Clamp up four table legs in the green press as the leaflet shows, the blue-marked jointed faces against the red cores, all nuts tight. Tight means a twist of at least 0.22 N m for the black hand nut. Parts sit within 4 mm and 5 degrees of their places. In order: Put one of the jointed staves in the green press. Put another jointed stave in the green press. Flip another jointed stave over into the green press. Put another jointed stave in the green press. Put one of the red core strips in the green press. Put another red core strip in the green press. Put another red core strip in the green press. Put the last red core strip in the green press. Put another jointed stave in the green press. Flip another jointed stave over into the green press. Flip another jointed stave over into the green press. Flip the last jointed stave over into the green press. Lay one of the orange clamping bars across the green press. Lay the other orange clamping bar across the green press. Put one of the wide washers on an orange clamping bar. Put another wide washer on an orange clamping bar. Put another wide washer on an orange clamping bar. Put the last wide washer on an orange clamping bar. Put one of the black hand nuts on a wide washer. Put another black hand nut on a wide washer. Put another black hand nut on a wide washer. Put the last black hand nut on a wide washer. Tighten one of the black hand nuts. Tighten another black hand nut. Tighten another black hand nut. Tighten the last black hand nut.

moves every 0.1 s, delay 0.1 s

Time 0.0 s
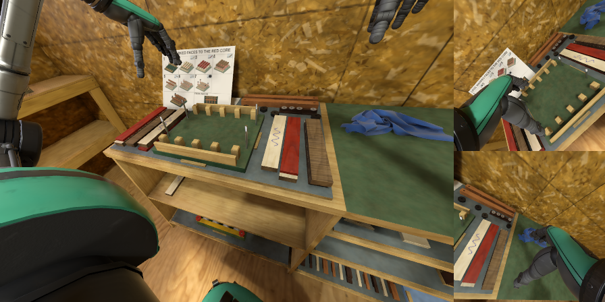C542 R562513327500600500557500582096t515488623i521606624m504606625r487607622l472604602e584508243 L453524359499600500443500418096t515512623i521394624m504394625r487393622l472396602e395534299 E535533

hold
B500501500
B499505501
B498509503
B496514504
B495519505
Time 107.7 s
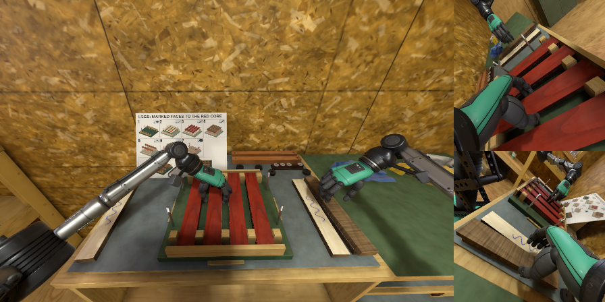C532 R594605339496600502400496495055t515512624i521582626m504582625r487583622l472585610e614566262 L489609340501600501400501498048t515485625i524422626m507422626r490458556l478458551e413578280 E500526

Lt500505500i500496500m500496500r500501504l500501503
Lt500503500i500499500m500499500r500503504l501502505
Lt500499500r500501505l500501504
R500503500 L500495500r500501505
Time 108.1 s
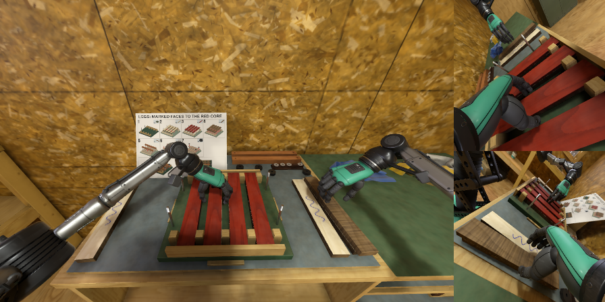C532 R594605339496600502400496495055t515512624i521582626m504582625r487583622l472585610e614566262 L489609340501600501400501498057t515490624i524418626m507418626r490460561l478460555e413578280 E500526

R501509500 L501486500r500499503l500500502
R501515500 L500473500t500499500r500500502
R501518500 L498461500r500500502l501500502
R500517500 L488457499
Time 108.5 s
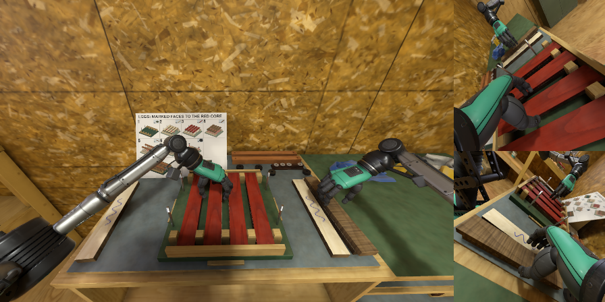C532 R595609339496600501400496495055t515512624i521582626m504582625r487583622l472585610e614567261 L489602340501600501400501498056t515489624i524418626m507419626r490460565l478460558e413576281 E500526

R499513499 L473461498
R499507499 L459473497
R499502500 L451485498499500501500e473489487
L447494497
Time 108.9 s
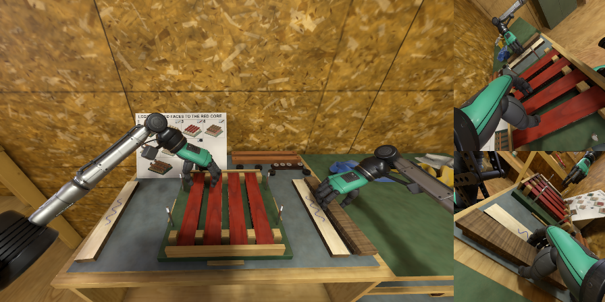C532 R595614339496600502400496495055t515512624i521582626m504582625r487583622l472585610e613569261 L475588339501600501400501498055t515488624i524418626m507419626r490460566l479460559e405570279 E500526

L446497497
L446499497
L446499497
L446498497
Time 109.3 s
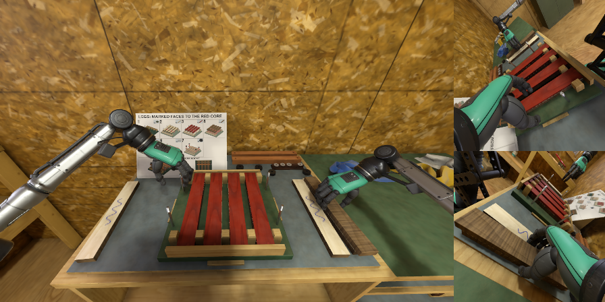C532 R595614339496600502400496495055t515512624i521582626m504582625r487583622l472585610e613569261 L455587338500600501400500498055t515488624i524418626m507419626r490460566l479460559e396568273 E500526

L447498496
L449498497
L452499497
L461499498
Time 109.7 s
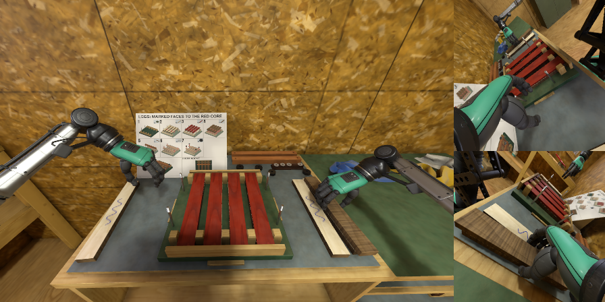C532 R595614339496600502400496495055t515512624i521582626m504582625r487583622l472585610e613569261 L434586337500600501400500498055t515488624i524418626m507419626r490460566l479460559e389566265 E500526

L472499499
L485499499
hold
L499500500
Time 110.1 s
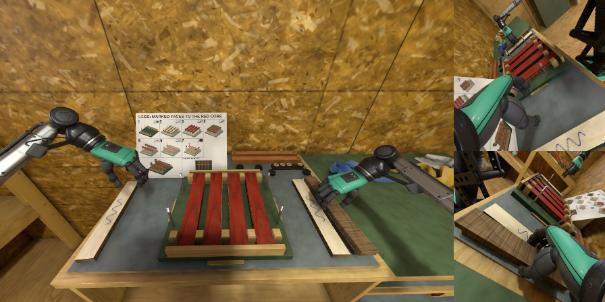C532 R595614339496600502400496495055t515512624i521582626m504582625r487583622l472585610e613569261 L424586336500600500400500498055t515488624i524418626m507419626r490460566l479460559e386564262 E500526

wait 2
Li500499500
Lt500506501i499493501m500496500r500501505l500501501
Lt500514501i498486501m499488501r499499525l501503515
Lt500520499i498481499m498480500r497473550l499491538
Lt500517497i498487498m498481499r498439547l493458546
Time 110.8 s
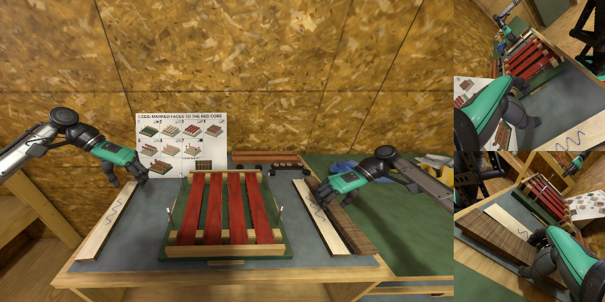C532 R595614339496600502400496495055t515512624i521582626m504582625r487583622l472585610e613569261 L424586336500600500400500498069t515495625i523409627m506413626r490462576l479463564e386564262 E500526

Lt500510498i499492498m498488499r499441525l491438526
Lr500468504l495451504
Lr500486498l499474493
Lm500499500r500492499
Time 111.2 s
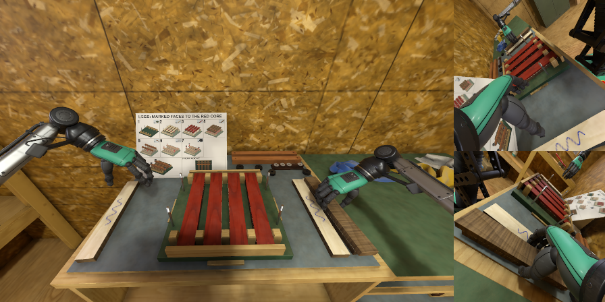C532 R595614339496600502400496495055t515512624i521582626m504582625r487583622l472585610e613569261 L424586336500600500400500498096t515512623i521395624m504394626r488401623l471406607e386564262 E500526

Rt500505500i500495500m500495500r500495500l500496500 Lt500490501i500505501m500505499r500504499l501506503
Lt500488501i500511501m500511499r500511500l501507503
Rt500505500i500495500m500495500r500495500l500497500 Lt500487501i500513501m500512500r500511500l500507503
Rt500504500i500494500m500495500r500495500l500497500 Lt500488500i500512500m500513501r500511500l500507503
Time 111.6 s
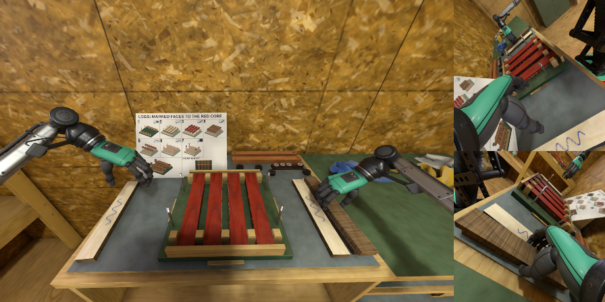C532 R595614339496600502400496495048t515515624i521579626m504579625r487579622l472581610e613569261 L424586336500600500400500498088t515504624i521401626m504400625r488402622l472404606e386564262 E500526

Rt500499500i500499500m499500500r500495500l500497500 Lt500489500i500511500m500513501r500511500l500506501
Rt501515498i500493499m500497499r500495500l500494500 Lt500495500i500504500m500506500r500504500l500505500
Rt502532492i499485497m500493498r500496499 Lt500496500i500504500m500505500r500504500l500504500
Rt504544484i499478494m500489497r501494499 Lt500495500m500501500
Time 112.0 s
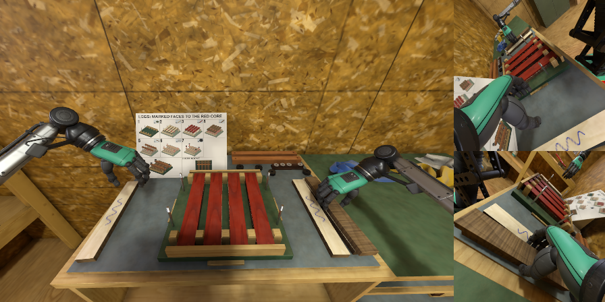C532 R595614339496600502400496495045t515516624i521576626m504577625r487575622l472577610e613569261 L424586336500600500400500498061t515491624i521415626m504415626r488414622l473414609e386564262 E500526

Rt504542485m500489497r501493498 Lt501482498i499509499m500505499
Rt504542484i500475493m500486496l500497500 Lt500498500i500501500m500502500
R500494500 L494500501t500505500i500499500
R501485500r500494499 L485501504500499499500m500499500
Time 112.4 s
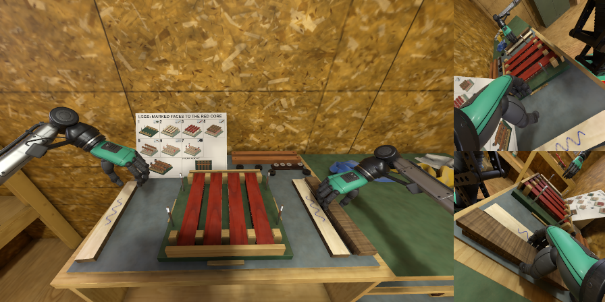C532 R595614339496600502400496494042t516519624i521576625m504576625r487576622l472573610e613569261 L424586336500600500400500498045t516480624i521421625m504419625r488416622l473416609e386564262 E500526

R500470500i499475493e504488501 L471503507500497499500e497494499
R499457500 L459505509500496498500e498493500
R493450500 L453512510500496498500e499495501
R483451500500500501500 L456525510500497498500
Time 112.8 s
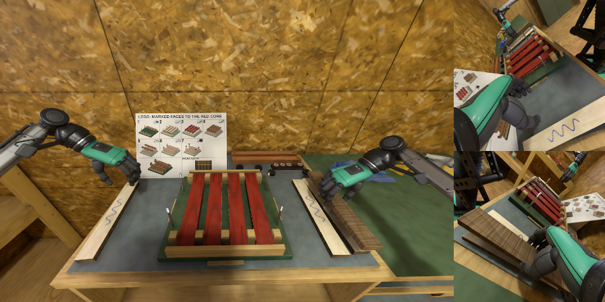C532 R595604339496600502400496495041t517519624i521576625m503576625r487575622l472571610e614565262 L413588339502600500400502495056t515488624i521418625m504418625r488417622l473416609e385562262 E500526

R469460501499500502500 L467536508500498499500
R457472502499501503500 L483543504
R450486502500501504500t501542483r501494499 L494540501501499500500
R447494501500501505500 L498529500
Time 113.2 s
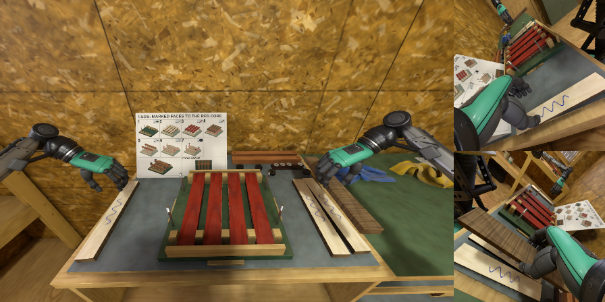C532 R583587339493600501400493495041t517519624i521576625m503576625r487575622l472571610e613563264 L400600342504600500400504492056t515489624i521418625m504418625r488417622l473416609e387564263 E500526

R446498501500501505500e491508507 L500515500
R445499502500501504500e490507509
R445499502501501504500e488508510
R445500502501501504500e485510511
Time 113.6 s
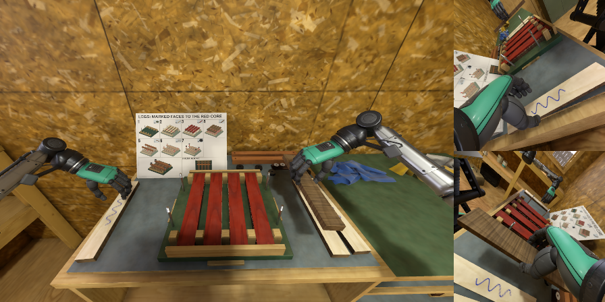C532 R561586340487599501401487497041t516519624i521576625m503576625r487575622l472571610e610566268 L400609342504600501400504491056t515489624i521418625m504418625r488417622l473416609e387567262 E500526

R445500502501501505500e484510512
R446502502500501505500e482510513
R452509502500501504500
R462520501501501503500
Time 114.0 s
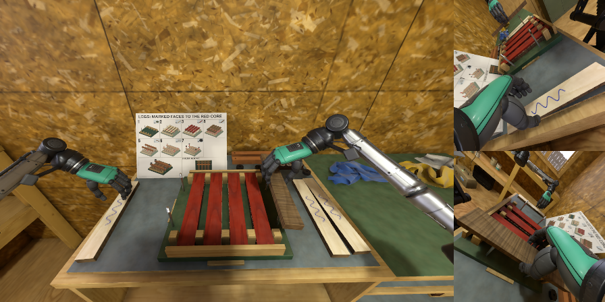C532 R538586341482598502402482498041t516519624i521576625m503576625r487575622l472571610e603570273 L400609342504600501400504491056t515489624i521418625m504418625r488417622l473416609e387567262 E500526

R476527500
R489524500500500502500 L500500499
R497515500
hold
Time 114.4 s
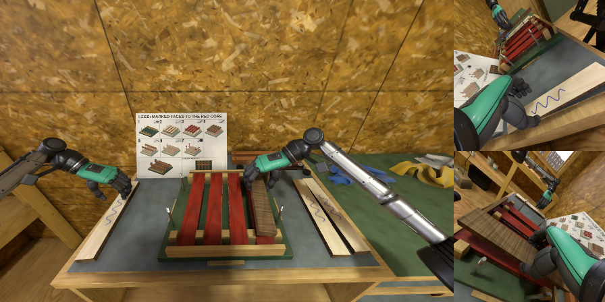C532 R527595342479598502402479498041t516519624i521576625m503576625r487575622l472571610e598575274 L400609342504600501400504491056t515489624i521418625m504418625r488417622l473416609e387567262 E500526

R500500499501500500500t500542483m501487496
hold
hold
hold
